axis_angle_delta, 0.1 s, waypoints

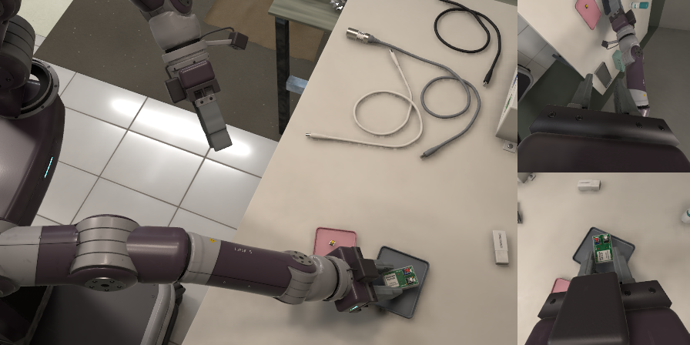R 749 59 38, 65 38 -65, 49 -87 -1, 34. L 443 146 239, 49 -60 -63, 39 -50 77, 40. Camera 686 -344 1123, -17 45 -88, 96 27 -5

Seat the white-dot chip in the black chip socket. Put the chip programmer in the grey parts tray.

right position: 0.0 0.0 -0.7; rotation: 0.07 -0.85 -0.52 0.4; gripper: 2.4
left position: 0.0 -0.1 -0.1; rotation: -0.47 -0.45 0.76 0.5
